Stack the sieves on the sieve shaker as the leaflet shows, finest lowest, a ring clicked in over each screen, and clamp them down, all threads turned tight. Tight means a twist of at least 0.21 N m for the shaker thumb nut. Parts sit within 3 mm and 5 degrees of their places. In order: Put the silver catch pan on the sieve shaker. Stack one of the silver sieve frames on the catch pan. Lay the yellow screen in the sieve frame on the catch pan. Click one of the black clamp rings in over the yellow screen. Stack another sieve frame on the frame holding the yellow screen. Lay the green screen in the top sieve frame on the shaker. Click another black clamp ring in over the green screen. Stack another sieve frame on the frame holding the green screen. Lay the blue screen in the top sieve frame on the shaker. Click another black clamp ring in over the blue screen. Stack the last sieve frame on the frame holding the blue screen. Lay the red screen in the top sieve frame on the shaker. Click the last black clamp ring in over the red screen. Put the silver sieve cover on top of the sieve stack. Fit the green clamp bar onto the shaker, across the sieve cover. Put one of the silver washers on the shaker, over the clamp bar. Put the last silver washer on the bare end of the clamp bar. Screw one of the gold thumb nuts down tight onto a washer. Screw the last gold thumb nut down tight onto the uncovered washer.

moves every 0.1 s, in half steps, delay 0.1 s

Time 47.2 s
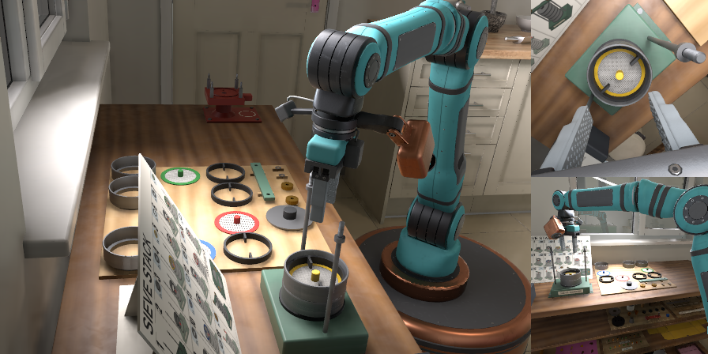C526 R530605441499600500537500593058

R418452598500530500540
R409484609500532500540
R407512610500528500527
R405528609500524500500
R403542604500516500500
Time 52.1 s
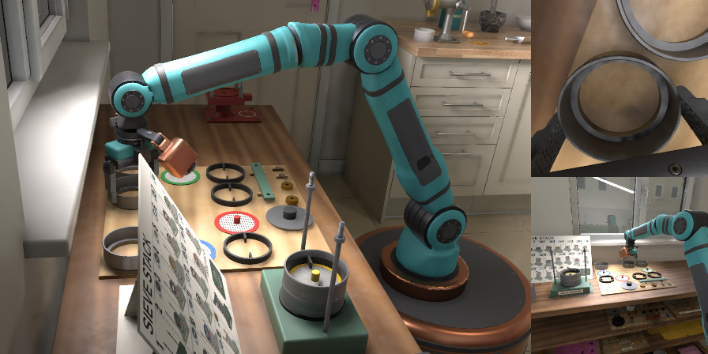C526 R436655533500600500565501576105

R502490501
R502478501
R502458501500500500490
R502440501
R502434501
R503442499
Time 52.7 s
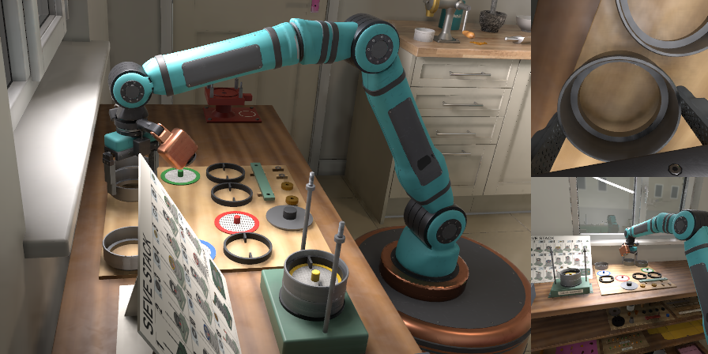C526 R436649534500600500565500576105

R501460498
hold
hold
R502496501
hold
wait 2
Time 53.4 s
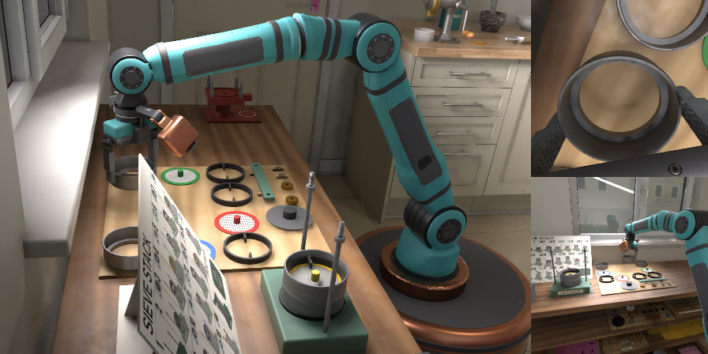C526 R436643533500600500565500576105

R514488487
R528476472
R549458447
R566446430
R580436412
R587432405
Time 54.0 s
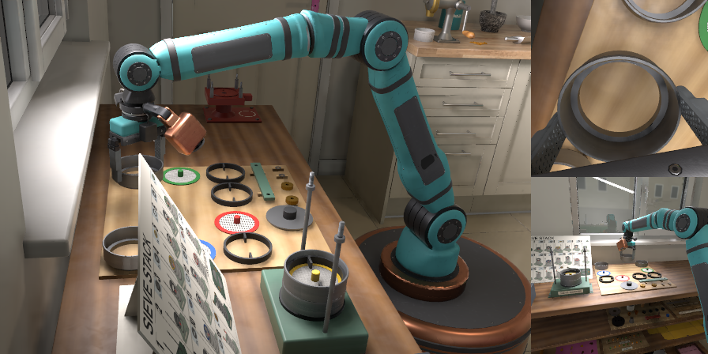C526 R442638527500600500565500576105

R588430403500498500500
R588430403
R588430403500496500500
R588428403
R588428403498496499500
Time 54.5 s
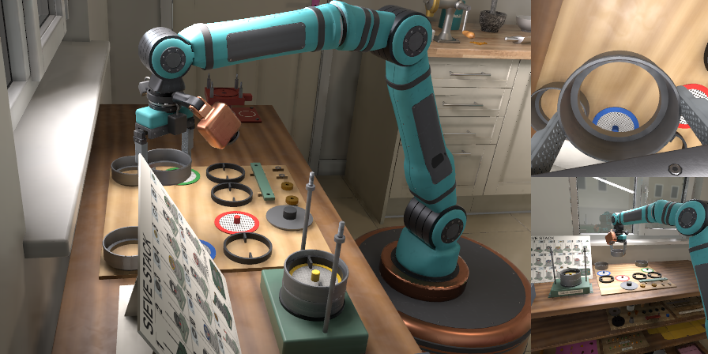C526 R460624506499600500564500577105

R588428403498496499500
R590428404498494499500
R590430404500494500500
R590430404500494500500
R588430403500494500500
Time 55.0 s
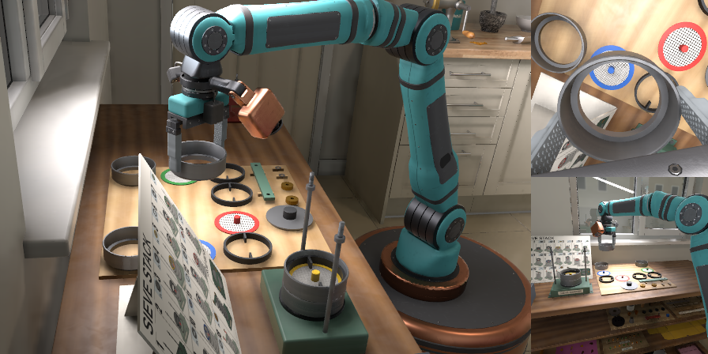C526 R479610486499600500561500579105

R590430404498494499500
R592432405498494499500
R595438407498494499500
R600444410500494500500
R606454411500492500500
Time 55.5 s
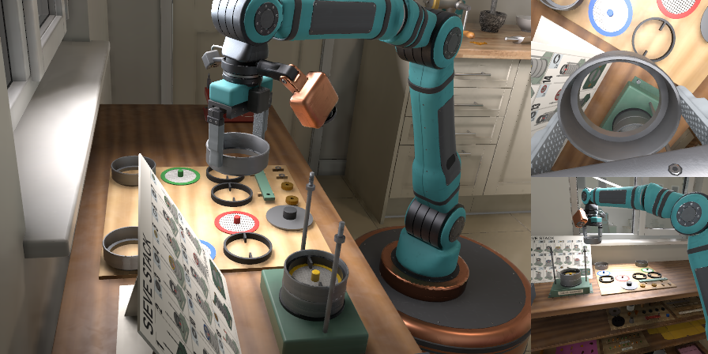C526 R497596465499600500558500581105

R613462415498492499500
R619478418498492499500
R617498424499494497500
R601540436501494498500
R579580451
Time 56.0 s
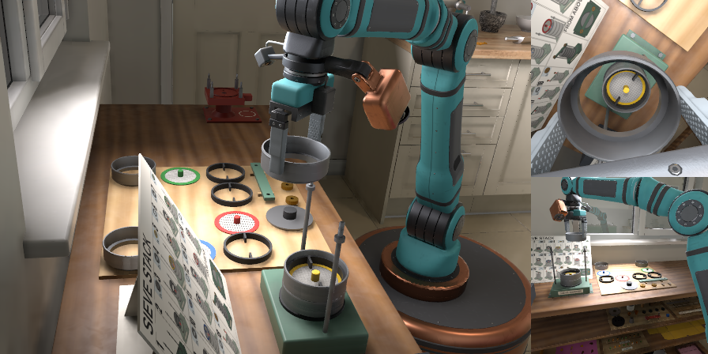C526 R521590447499600500554500584105

R549616471498496499500
R523632488
R510634499
R501628503
R501602503
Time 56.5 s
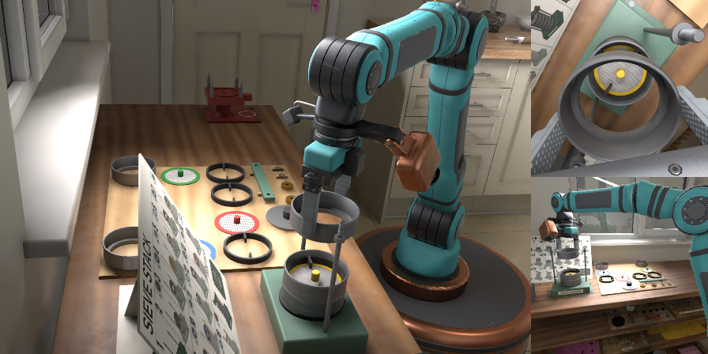C526 R531613440500600500552500586105

R501572503
R502536504
R502514504
hold
hold
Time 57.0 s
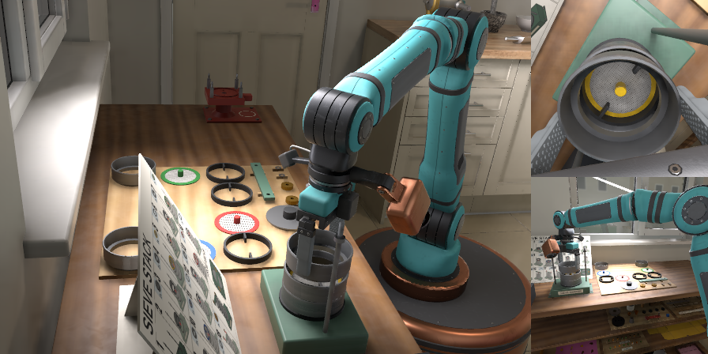C526 R531628440500600500552500586105

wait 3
R500496504
hold
hold
R500502504
R500508504
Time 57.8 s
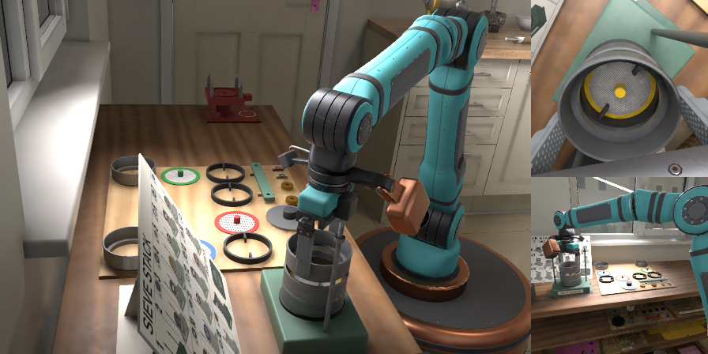C526 R531628440500600500552500586105

R500514504
R501514503
R501510503
hold
hold
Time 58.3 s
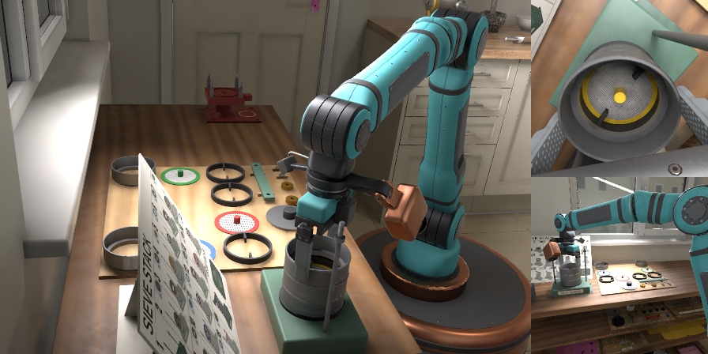C526 R531631440500600500552500586105

hold
hold
hold
R501498503502500501510
hold
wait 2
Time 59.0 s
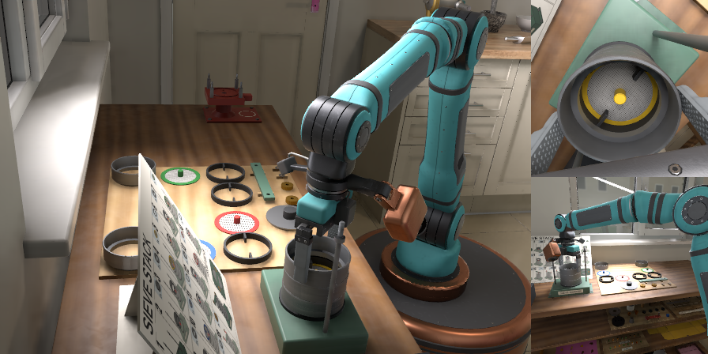C526 R531631440500600500552500586110

hold
hold
R501480503
R501458503
R501424503
R501396503
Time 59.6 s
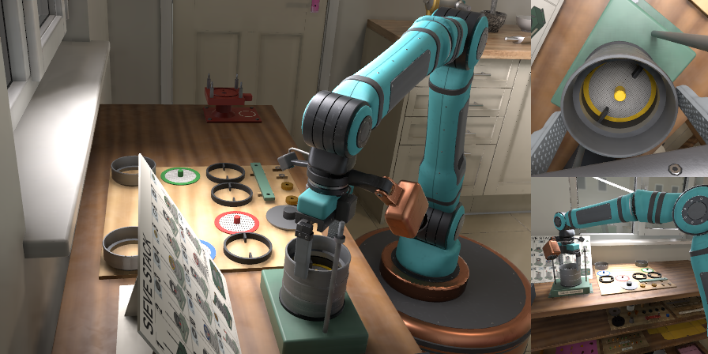C526 R531628440499600500552500586110

R501376503
R498366508
R487368527
R473380551
R458408582
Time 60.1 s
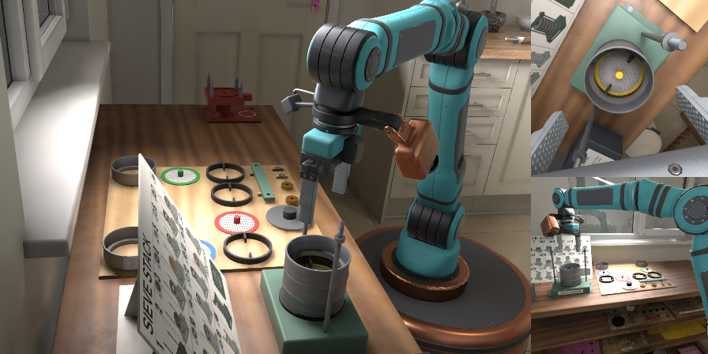C526 R530603442499600500552500586110

R446440603
R438470616
R432488622500500500460
R432504622500500500460
R432510622500500500460
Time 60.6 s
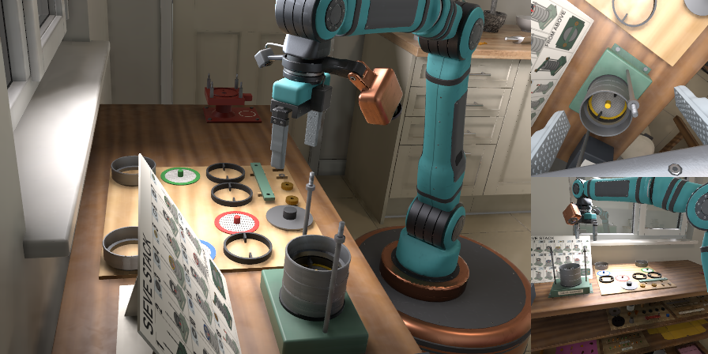C526 R518593464500600500552500586095

R435522622500502500460
R435530622502502501466
R437540618
R436548615502500501500
R438556612
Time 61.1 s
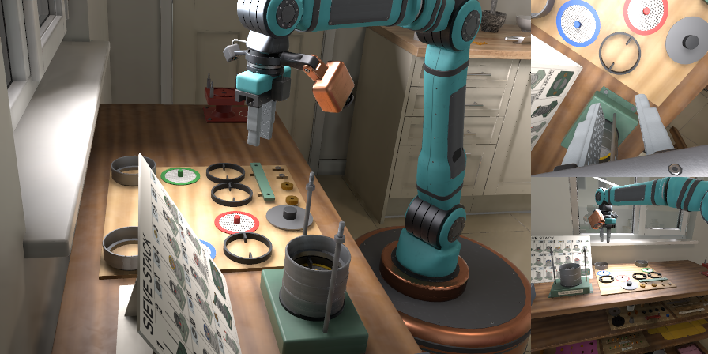C526 R504599488500600500552500585033

R439562610
R441566607
R443568608
R443568608
R443568608
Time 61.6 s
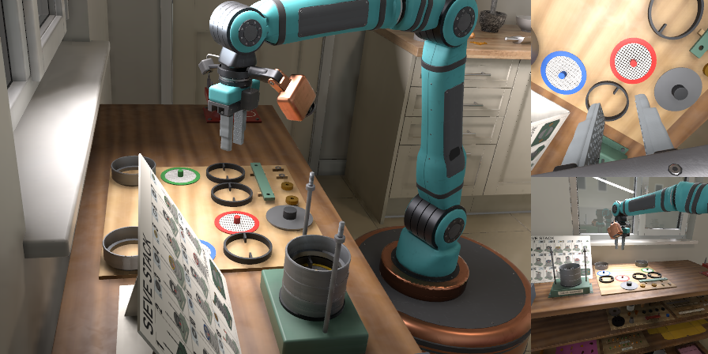C526 R491613511500600500552500586033

R441568607
R441568607
R441568607
R444568606
R442568605
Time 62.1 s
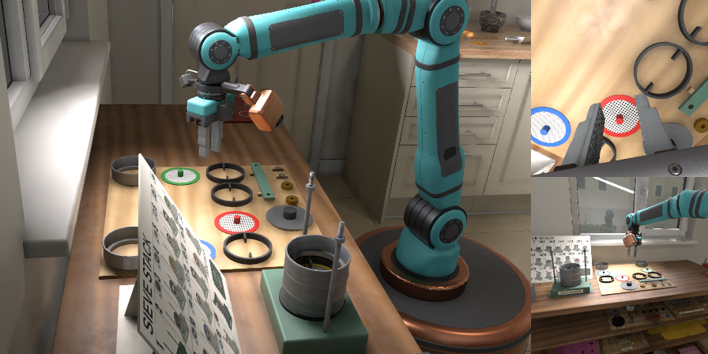C526 R478628533500600500552500586033

R442568605
R441568607
R442566605
R445564600
R450560591
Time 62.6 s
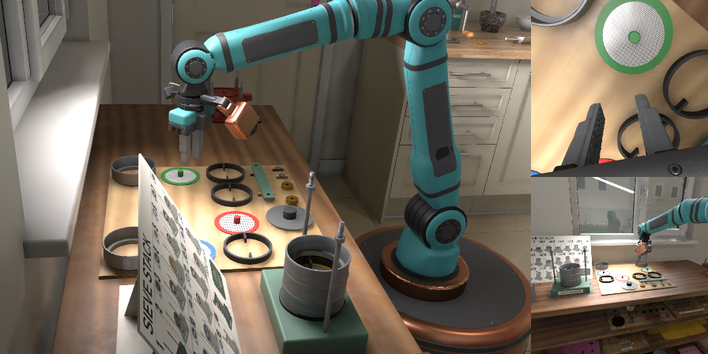C526 R466643555500600500552500586033

R461546572
R472534553
R486516529
hold
hold
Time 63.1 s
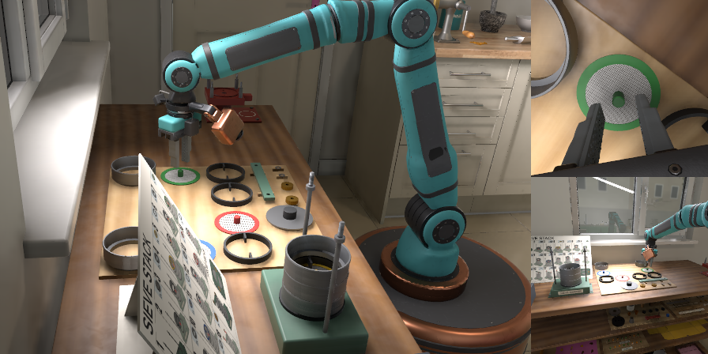C526 R459651568500600500552500586033

hold
hold
hold
R501498498
R502498497
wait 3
R504510498
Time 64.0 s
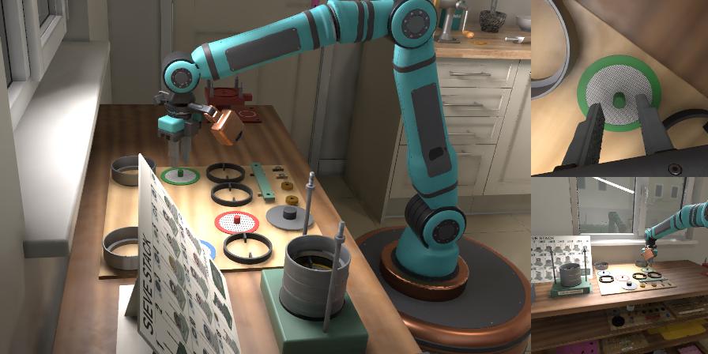C526 R458651568500600500552500585033

R506524497
R507536495
R505536496
R504524498
hold
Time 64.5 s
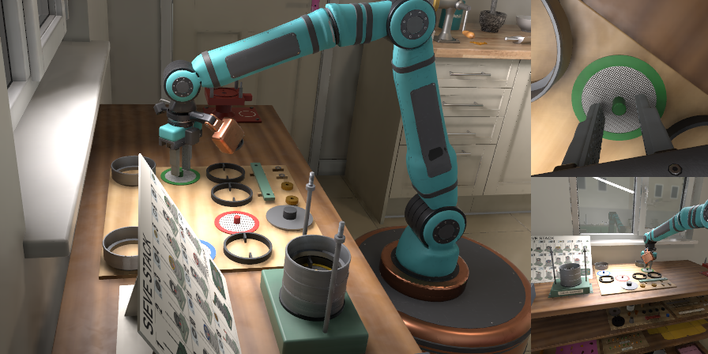C526 R459657567500600500552500585033

hold
hold
R500498500500500500474
hold
hold
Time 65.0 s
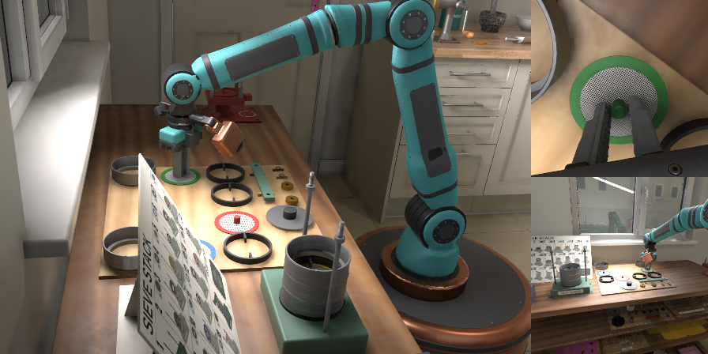C526 R459658567500600500552500585013

hold
R503490499
R503478499
R503458499
R503440499
R502436501
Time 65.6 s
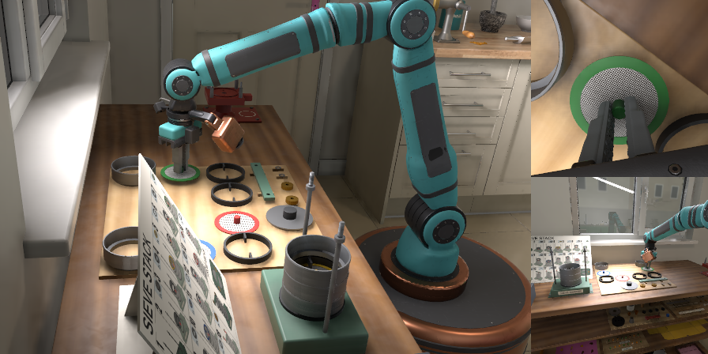C526 R459654567500600500552500585013

R502444501
R502462501
R503478499
hold
hold
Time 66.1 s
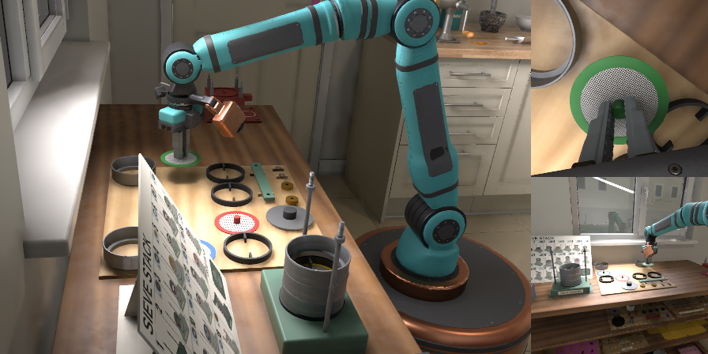C526 R459646567500600500552500585013

hold
R509488484
R518478469
R534460441
R548448421
R558436404
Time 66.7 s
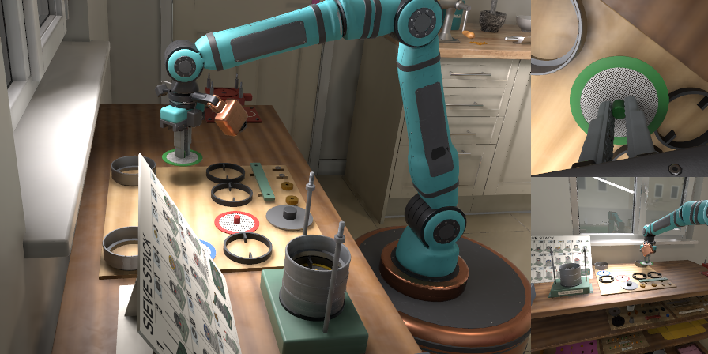C526 R461643563500600500552500585013

R563432395
R565428392
R566430390
R564430389
R564428389
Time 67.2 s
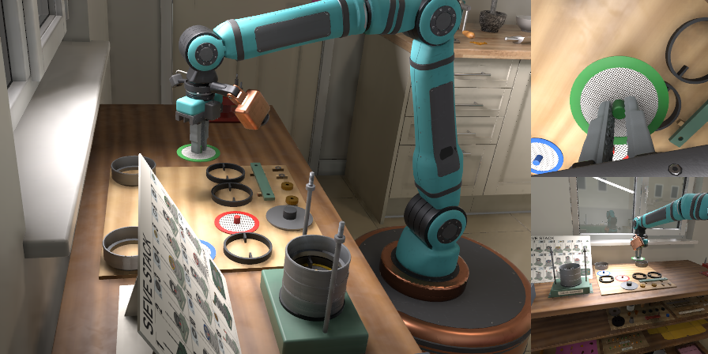C526 R473630542500600501552499585013

R563428391
R565428392
R565428392
R565430392
R565428392
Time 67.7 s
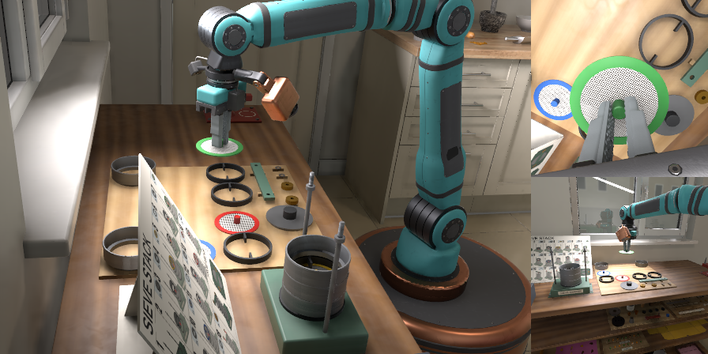C526 R486615518500600501552499585013

R563430391
R565430392
R564434389
R567440388
R569448385
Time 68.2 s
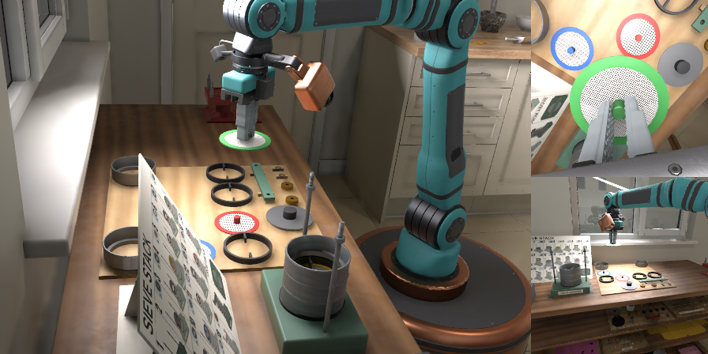C526 R500601495500600501552500585013

R570456383
R571464381
R570476379
R570484379
R571492377
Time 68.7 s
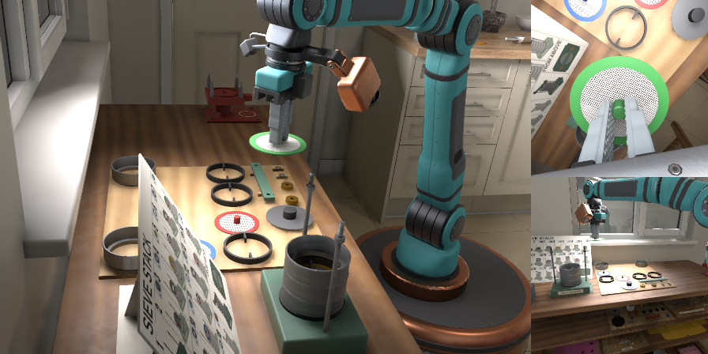C526 R514592470500600501552499585013

R572498380
R568520387
R561544399
R542582432
R524610463
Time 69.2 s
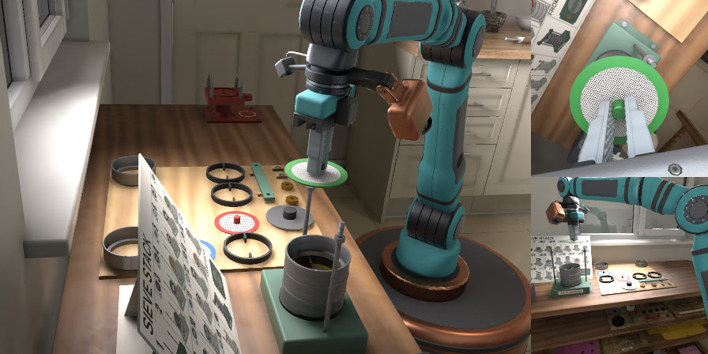C526 R528594445500600501552499585013

R509626489
R503622499
R501598503
R501570503
R501536503
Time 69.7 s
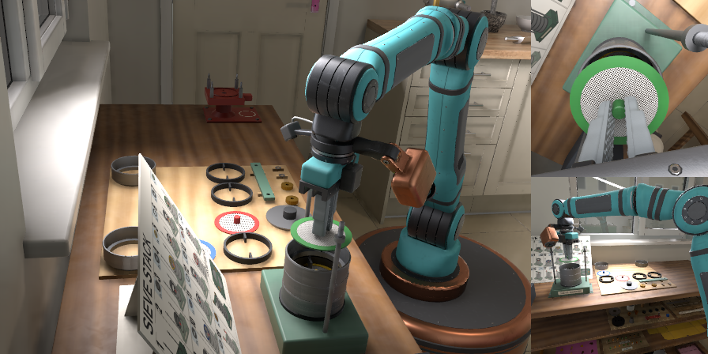C526 R531618440500600501552500585013

R502514504
hold
hold
R501498503
hold
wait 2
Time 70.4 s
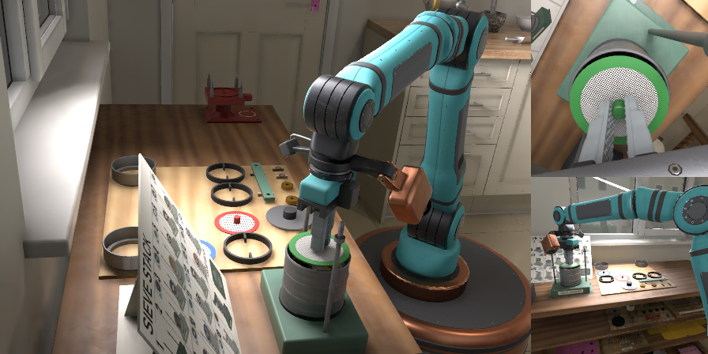C526 R531623440500600500552500585013

R500496504
R499496506
hold
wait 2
R503506502
R504518500
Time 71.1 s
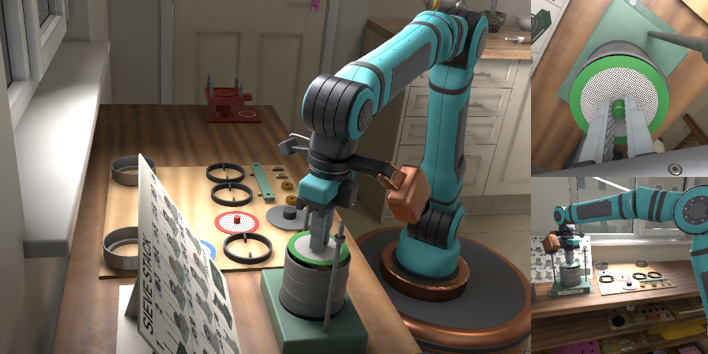C526 R531623441500600500552500585013

R504532500
R502538501
R501536503
R501528503
R501514503
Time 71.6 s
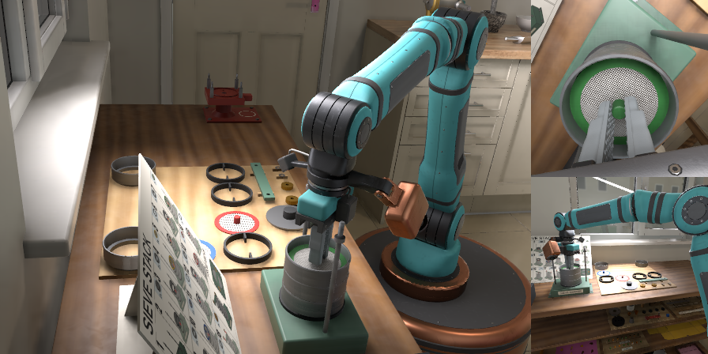C526 R531631440500600500552500585013

R501506503499500502515
R501500503
hold
hold
hold
hold
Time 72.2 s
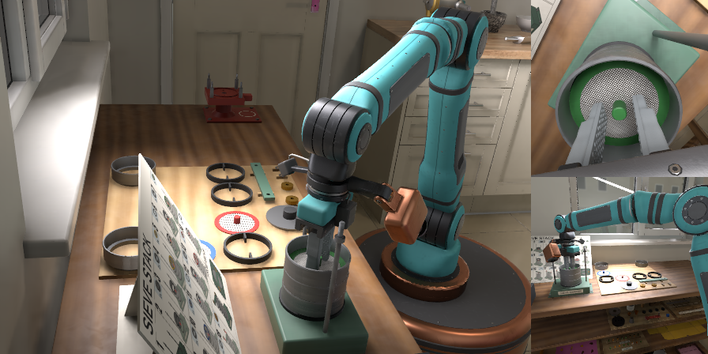C526 R531632440499600500552500585028

R501478503
R501454503
R501418503
R501388503
R501366503
R499358509
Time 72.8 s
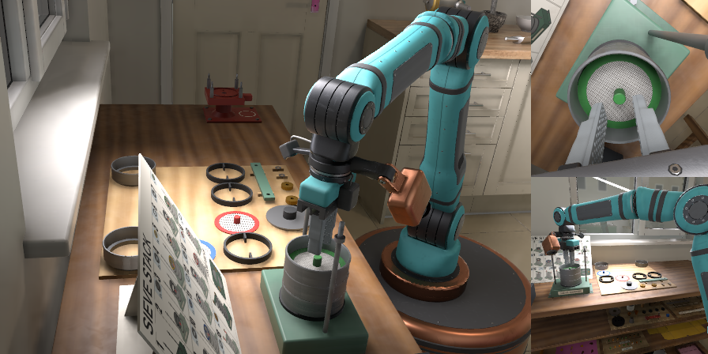C526 R531622440499600500552500585028

R495364532
R489380563500500500530
R483416601
R477454625
R466496635
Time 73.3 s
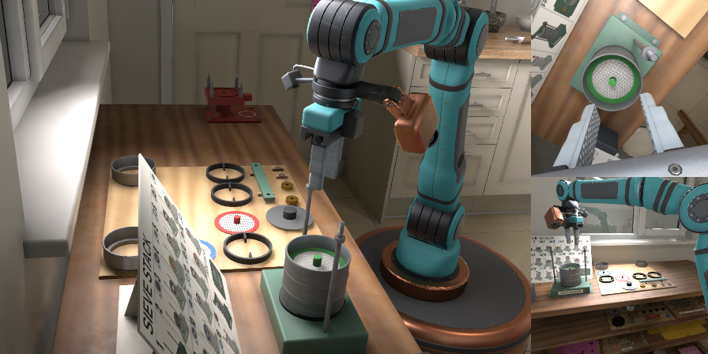C526 R529596448499600500552501586053

R455524631
R442554617
R433574600
R426590584
R426600573
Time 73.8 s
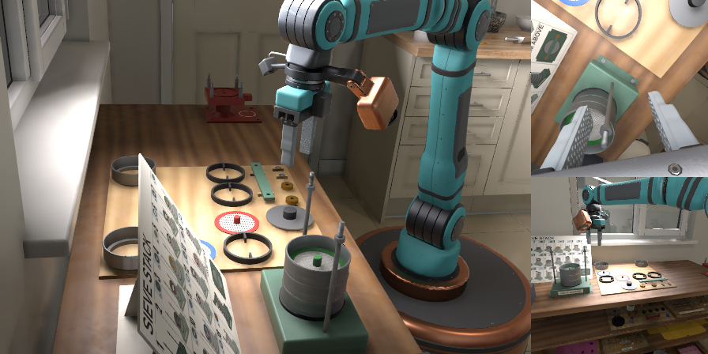C526 R519601474500600500552501586058

R432610562
R441620554
R455628541
R468634532500500500500
R481632521
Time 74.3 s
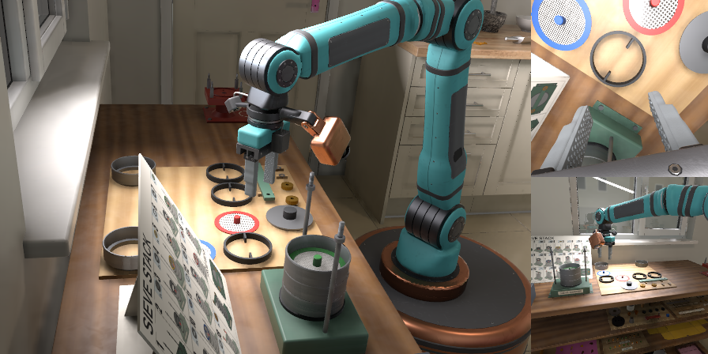C526 R506625486500600500552500586058

R490626513
R497600505
R501572503
R502538501
hold
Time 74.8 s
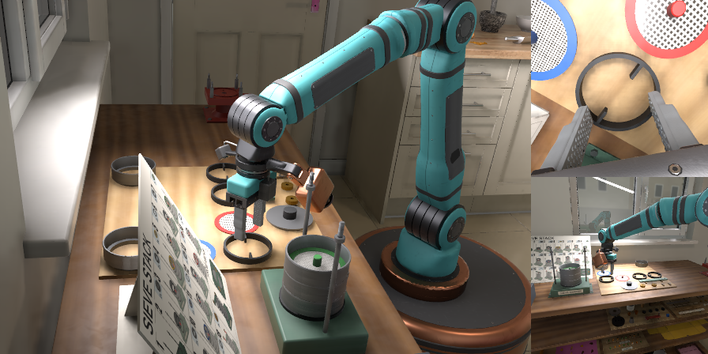C526 R503650489500600500552500585058

hold
hold
R500510500
R498524499
R499534497
R500532500
